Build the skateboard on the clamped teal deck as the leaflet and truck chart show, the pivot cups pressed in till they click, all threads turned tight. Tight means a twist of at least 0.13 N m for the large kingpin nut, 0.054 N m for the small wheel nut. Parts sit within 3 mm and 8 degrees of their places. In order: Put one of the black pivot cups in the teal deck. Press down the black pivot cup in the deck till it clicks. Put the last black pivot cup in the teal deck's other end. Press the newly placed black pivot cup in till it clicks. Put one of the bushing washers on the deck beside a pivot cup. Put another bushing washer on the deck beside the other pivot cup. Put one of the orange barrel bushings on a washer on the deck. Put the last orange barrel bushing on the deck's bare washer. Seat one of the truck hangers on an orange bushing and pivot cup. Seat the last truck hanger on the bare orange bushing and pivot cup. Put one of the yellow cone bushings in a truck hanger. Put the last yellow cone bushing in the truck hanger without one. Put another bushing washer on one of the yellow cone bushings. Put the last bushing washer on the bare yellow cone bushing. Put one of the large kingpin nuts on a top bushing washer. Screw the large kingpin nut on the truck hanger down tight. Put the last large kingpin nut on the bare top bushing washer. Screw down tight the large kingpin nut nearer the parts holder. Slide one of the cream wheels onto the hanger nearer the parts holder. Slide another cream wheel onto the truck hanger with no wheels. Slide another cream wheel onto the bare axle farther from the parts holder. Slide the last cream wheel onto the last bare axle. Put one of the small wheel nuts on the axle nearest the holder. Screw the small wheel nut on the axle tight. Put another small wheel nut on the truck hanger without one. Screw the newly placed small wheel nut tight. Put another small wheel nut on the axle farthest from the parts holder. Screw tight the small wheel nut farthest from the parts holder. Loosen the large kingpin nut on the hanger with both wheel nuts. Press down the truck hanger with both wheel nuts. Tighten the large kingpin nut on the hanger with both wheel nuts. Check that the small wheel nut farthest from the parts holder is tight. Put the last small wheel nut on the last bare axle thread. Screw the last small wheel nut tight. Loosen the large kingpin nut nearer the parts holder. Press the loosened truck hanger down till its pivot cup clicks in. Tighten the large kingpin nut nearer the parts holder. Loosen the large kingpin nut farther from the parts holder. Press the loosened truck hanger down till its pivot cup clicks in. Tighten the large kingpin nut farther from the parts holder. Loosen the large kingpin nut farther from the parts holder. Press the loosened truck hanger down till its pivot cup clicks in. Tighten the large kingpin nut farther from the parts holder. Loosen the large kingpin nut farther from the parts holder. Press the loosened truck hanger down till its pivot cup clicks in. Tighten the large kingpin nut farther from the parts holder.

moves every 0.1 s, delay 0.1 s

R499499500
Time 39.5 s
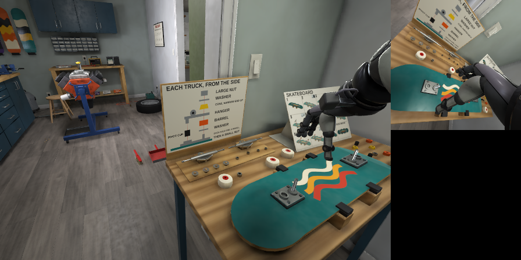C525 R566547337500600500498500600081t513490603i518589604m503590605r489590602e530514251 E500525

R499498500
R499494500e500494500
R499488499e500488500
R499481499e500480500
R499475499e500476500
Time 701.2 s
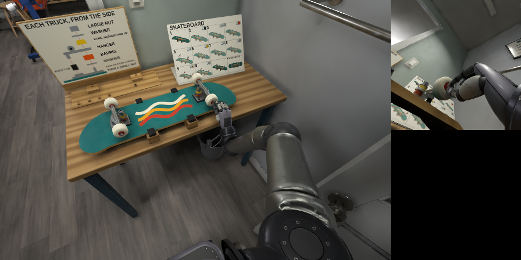C551 R522632391461500592518402508003t512528604i513549605m505537560r492534553e557593317 E475552

R500500499478500554500r500500498
R499499499477500554500m500500497r500500498
R499499499477499555500
R499499499478499555500m500500497r500500498e521491493
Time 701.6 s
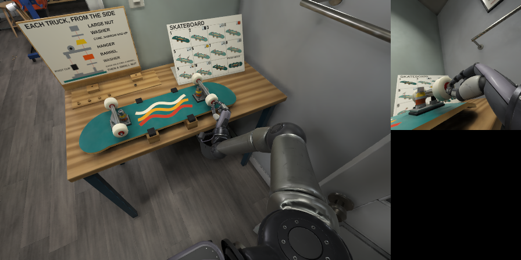C551 R522632391461500592571436530003t513528604i514549605m505537557r492534551e560592317 E475552

R499499499478500555500
R499498499478500554500
R499498499477500554500m500501498r500501498
R499498499477499554500
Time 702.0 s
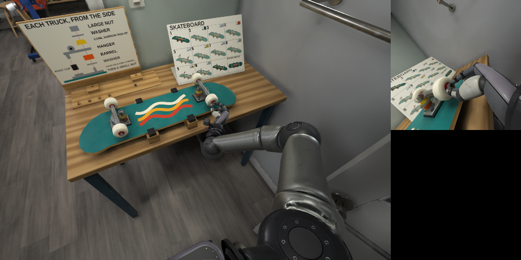C551 R522632391461500592592500539003t512528604i514549605m505537554r492534549e566589315 E475552

R499498499477499555500
R499498498481500545500
R499498498488500528500t503511497r500501499
R499498499
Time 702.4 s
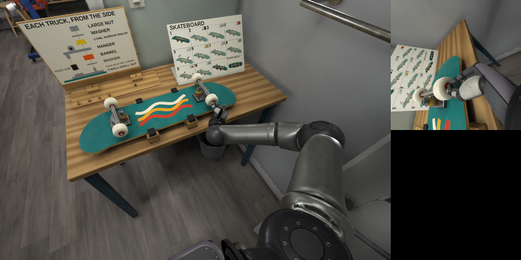C551 R522632391461500592572562531003t512528604i514549605m505538553r492535547e575584311 E475552

hold
R500498499500500501500
hold
hold
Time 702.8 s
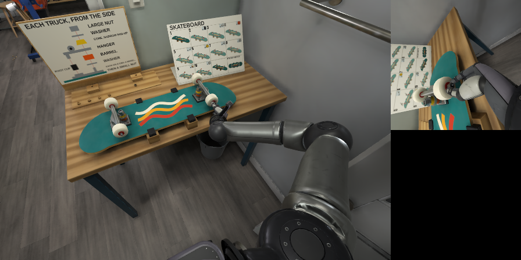C551 R521632391461500592565571527003t512528604i514549605m505538553r492536547e576583310 E475552

R500498499501500498500t503508498i501492497
R500498499502500496500t501503499i500497499
R500498499504500492500t500499500i500501500
R500499499506500487500t500498500i500502500
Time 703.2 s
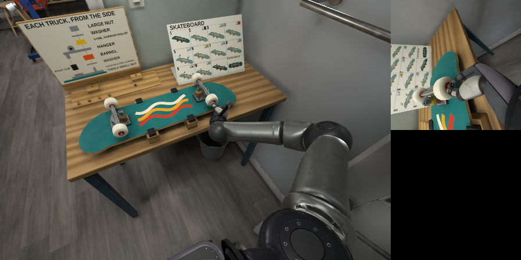C551 R522632391461500592566570528003t512528604i514550605m505538553r492536547e576583310 E475552

R500499499512500472500t500497500i500503500e487510507
R500500499518500457500t501496500i500504500
R499500499522500446500t501494500i500506500m500499504r500499504
R499499499524500442500t501496500i499505500m500498506r500498505
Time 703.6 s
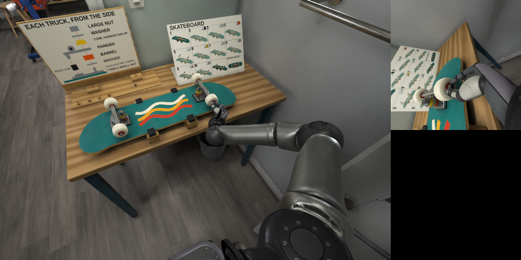C551 R522632391461500592582546535008t512525604i514553606m505538553r492536547e573585312 E475552

R499499499525501441500m500499507r500498506
R499499499526501441500t500499500m500500505r500499505e475515508
R499499499526500441500m500501504r500500504
R499499499525500440500m500500502
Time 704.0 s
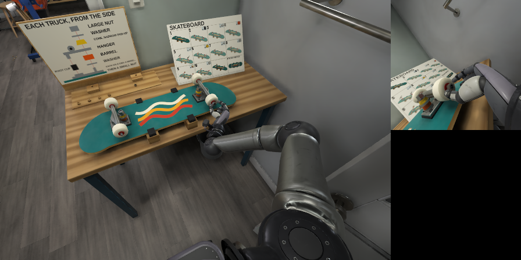C551 R522632391461500592589475538013t512521604i513558606m506536560r492534553e564590316 E475552

R499498498525500440500m500500502
R499498499525500441500
R499498499526500441500
R499499499524500444500e495501502
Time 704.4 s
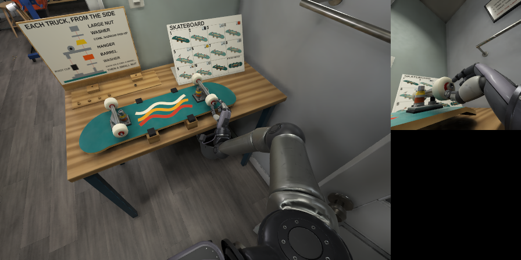C551 R522632391461500592549416521014t512521604i513558606m506536562r492534555e558593317 E475552

R499499499517500460500
hold
R499499499504500493500
R499499499501500498500
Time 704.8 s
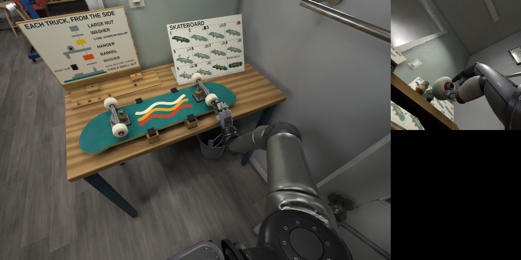C551 R522632391461500592501400500014t512521604i513558606m506536562r492534555e556592318 E475552

hold
hold
hold
R500499499500500501500t500504500i500494500
hold
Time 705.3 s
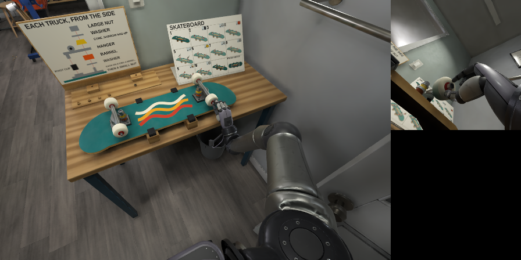C551 R521632391460499592499400499014t512521604i513558606m506536562r492534555e556592318 E475552

R500499498499500502500t500504500i500494500
R499499498499500502500t500504500i500494500
R499499499499500502500i500494500
R499499499498500504500t500504500i501494500
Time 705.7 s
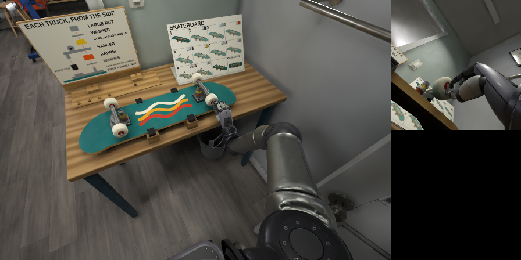C551 R522632391460500592501400500006t512525604i513552606m506536562r492534555e557592318 E475552

R500499499493500517500t501500500
R500499500487500531500t501504499i501493498m500500499
R500500500482500544500t501509497i502490495m500500497r500500498
R500500500479500550500t501512497i502488495
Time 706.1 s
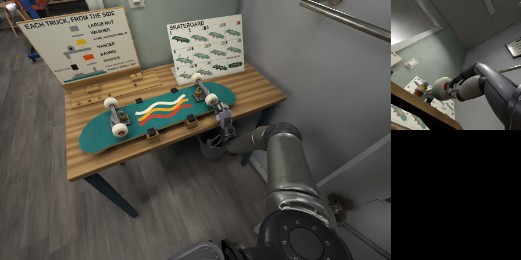C551 R522631391461500592517402507004t512526605i513549606m506536562r492534555e557593318 E475552

R500500499478500553500m500500497r500500497
R500500499478500554500t502512497i502488496m500500497
R500499499478500554500r500500498
R499499499478500554500m500500497r500500498e519492494
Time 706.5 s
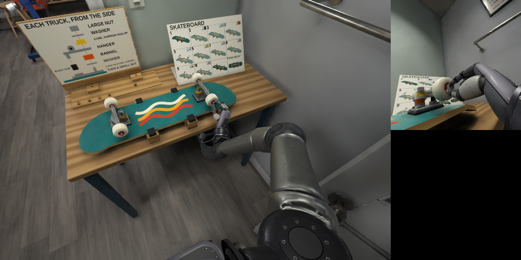C551 R522632391461500592568432528003t512527604i514548606m506537559r492534552e559592317 E475552

R499499499478500553500
R499499499478499554500m500500497r500500498
R499499499478499554500
R499498499478499554500t503512496m500500498r500500498
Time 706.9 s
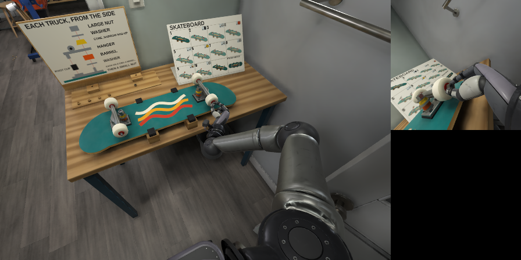C551 R522632391461500592592493539003t512527605i514547606m506537556r492534550e566589315 E475552

R499498499477500553500
R499498499478500550500
R499497499485500536500m500501499r500501499
R499497499492499520500
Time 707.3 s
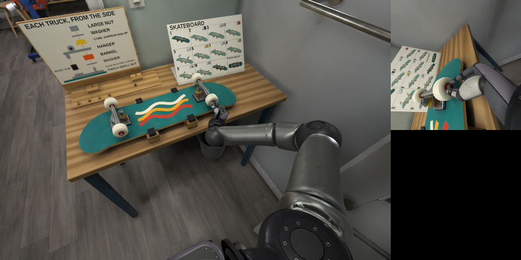C551 R522632391461500592576556532003t511527604i514547606m506537554r492534548e574584311 E475552

hold
Rt505511497r500501499
hold
hold
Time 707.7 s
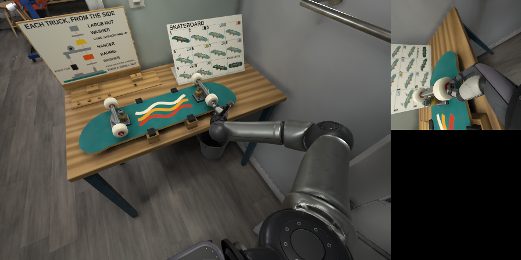C551 R522632391461500592565571528003t511528604i514548606m506538553r492535548e577582309 E475552

hold
hold
R500497499
Rt506511496
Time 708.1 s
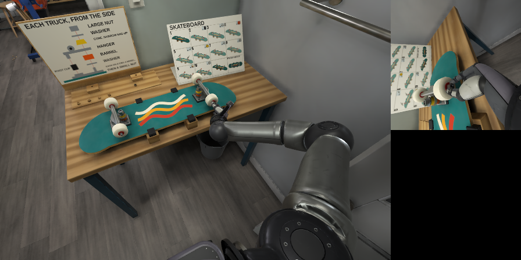C551 R522632391460500592565571528003t511528604i514548606m506538553r492536547e577582309 E475552

hold
hold
R501498499501501499500t502505499i500493498
R501498499502501497500t499500500i500499500
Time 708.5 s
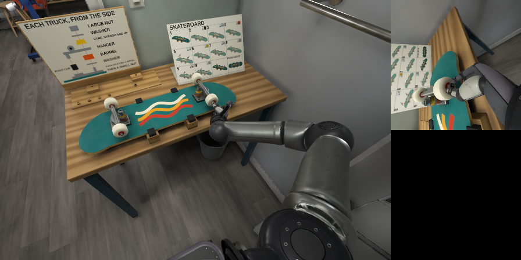C551 R522632391460500592565571528003t512528604i514549606m506538553r492536547e577582309 E475552

R501498498503500493500t499498500i500501500
R500499498506500486500t500497500i500502500e496505502
R499500499512500471500t501496500i500503499
R499500499518500456500t501493500i500509499m500500502r500499502
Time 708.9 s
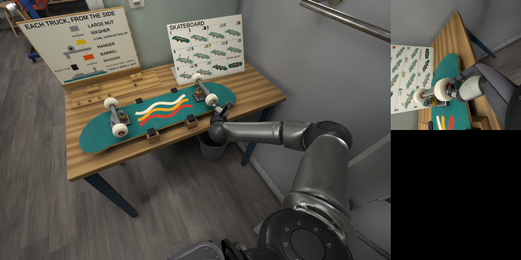C551 R522631391461500592570565530006t511526604i514550606m506538553r492536547e576583310 E475552

R499500499523500446500t501495500i499508499m500500503r500499504
R499499499525501441500t501497501i499506500m500500505r500498505
R499499499526501440500t501500500m500500505r500499505e475517509
R499499499526501440500m500500505r500499505
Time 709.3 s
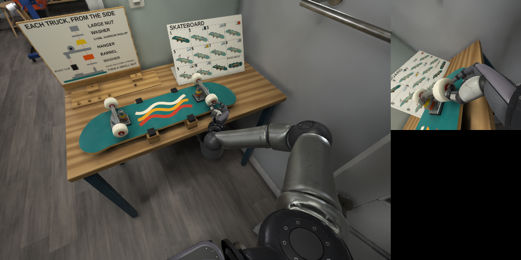C551 R522632391460500592591511539015t512520604i513558605m506538556r492534550e568587314 E475552

R499499498525500440500i500499500m500499504
R499499498525500440500
R499498499526500440500
R499498499526500441500m500500501
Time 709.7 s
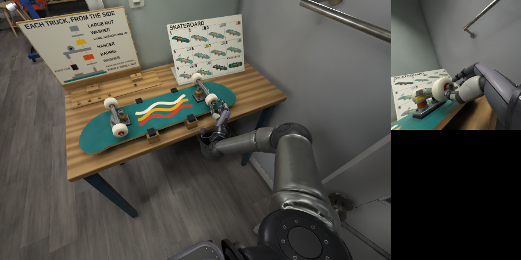C551 R522632391461500592573440532014t513521604i513558606m506537561r492533555e561592316 E475552

R499498499526500441500
R499499499524500444500
R499499499517501459500
hold
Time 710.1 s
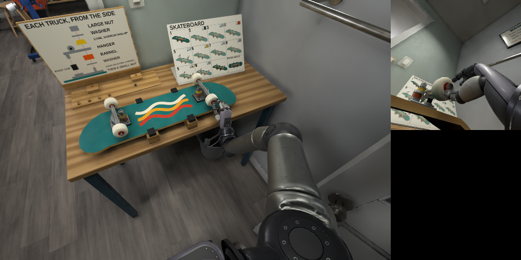C551 R522631391460499592517402507014t513521604i513558606m506537562r492533555e557593317 E475552

R500499499503500492500
hold
hold
hold
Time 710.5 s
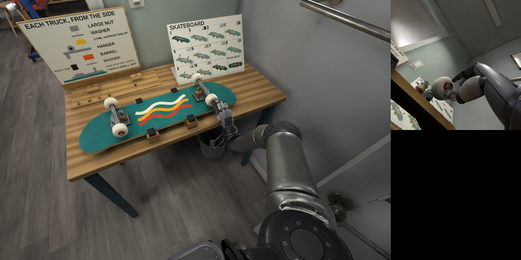C551 R522631391461500592497400498014t513521604i513558606m506537562r492533555e556592318 E475552

hold
R499499499
hold
R499500499
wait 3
R499499499500500501500t500503501i500495500
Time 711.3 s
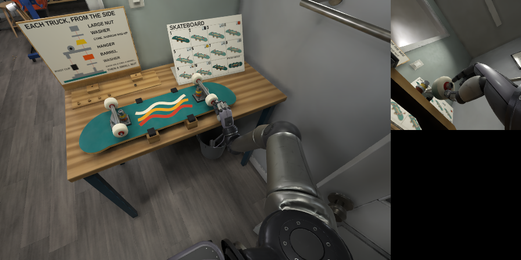C551 R522632391461500592497400499014t513521604i513558606m506537562r492533555e556592318 E475552

R498499498i500494500
R498499498500500502500t500504500i500494500
R498499498499500502500t500506500i500494500
R499499499499500502500t500506500i501494500
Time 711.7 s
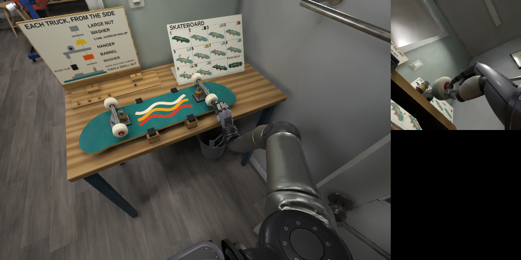C551 R522632391461499592499400499008t513524605i513552606m506537562r492533555e556592318 E475552

R499499499498500504500t500505500i501494500
R500499500493500517500t500502499i500497499e503504498
R500499500487500532500t500506498i501493498r500500499
R500499500482500544500t501510496i502490496m500500497r500500498
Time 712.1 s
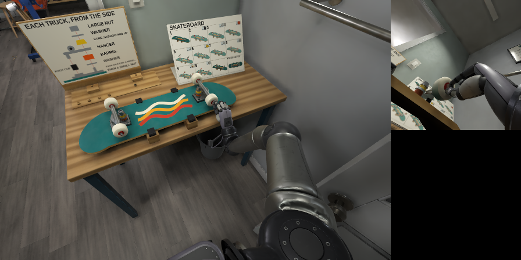C551 R522631391461500592509401504004t513527605i513549606m506537562r492533555e556592318 E475552

R500499500479500550500t501512496i502488495
R500499500478500553500t502512496r500500497
R500500499477500554500t502513496i501489496m500500497
R500500499477500555500r500500498
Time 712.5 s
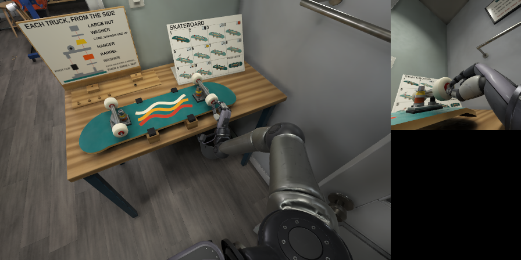C551 R522631391461500592561425526003t512527604i513548605m506537559r492534553e558592317 E475552

R500499499478500555500m500500497r500500498e520493493
R500499499478500554500
R500499499478500554500t503513496m500500497r500500498
R499499499478499554500
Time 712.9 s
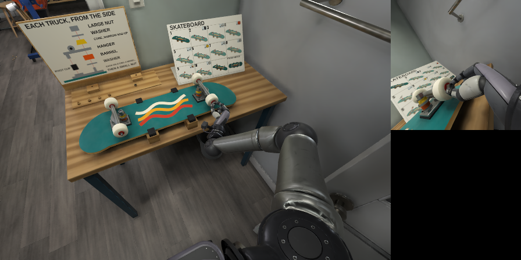C551 R522632391461500592591484538003t512527604i513548605m506537556r492534550e564590315 E475552

R499499499478499554500m500500498r500501498
R499498499477499554500
R499498499478500551500m500501498
R499498499484500537500
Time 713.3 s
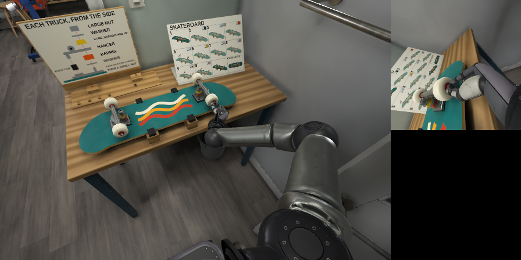C551 R522632391461500592580549534003t512527604i513548605m506537554r492534548e572586312 E475552

R499498499492500520500r500501499
hold
hold
hold
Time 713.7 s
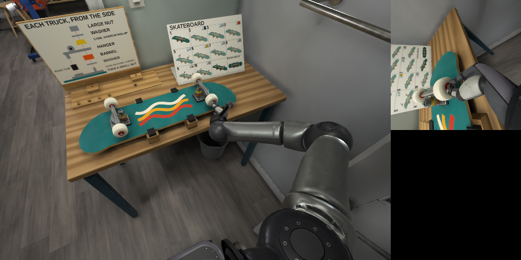C551 R522632391461500592565571528003t512528604i513548606m506538553r492535547e577583309 E475552

hold
R500498499501500498500t502507498i501493498
R500498499502500497500t500501500i500499500
R500498499503500493500t500498500i500501500
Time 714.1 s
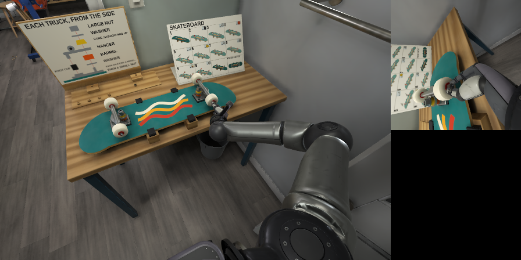C551 R522632391461500592565570528003t511528604i513549606m506538553r492535547e577583309 E475552

R500499499506500486500t501497500i500502500
R500499499512500471500t501496500i500503499e487510507
R500499499519500455500t501493500i500508499m500500502r500499502
R499500499523500444500t500495500m500499504r500499504
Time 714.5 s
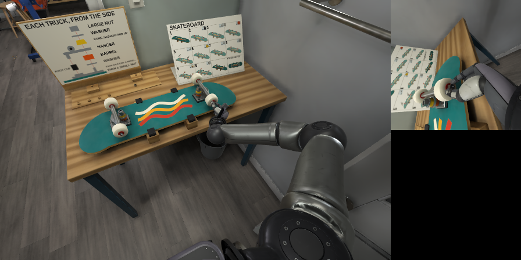C551 R522632391461499592578553534008t512524604i513551605m506538553r492535547e575584311 E475552

R499499499526501439500m500497505r500498505
R499499499526501438500t501500500m499499506r500499505
R499499498527501438500m499500505r500500504
R499498498527500438500m500501504e477514507
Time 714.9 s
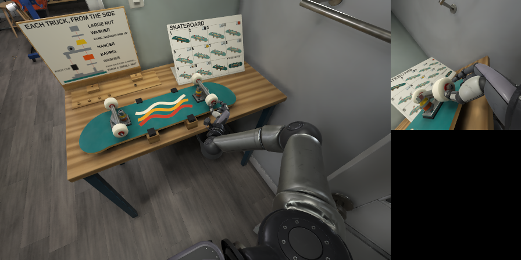C551 R522632391461500592590480538014t512520604i513558605m505536558r492533553e566589315 E475552

R498498499527500438500m500500502r500500502
R499499499526500438500m500500502
R499499499526500438500
R499498499526500438500e494502502
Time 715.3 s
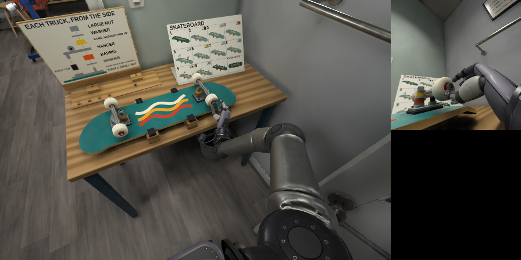C551 R522632391461500592551417522014t513521604i513559605m505536562r492534555e559593317 E475552

R499498499527501438500
R499499499527501438500
R499499499526501438500
R499499499526500438500
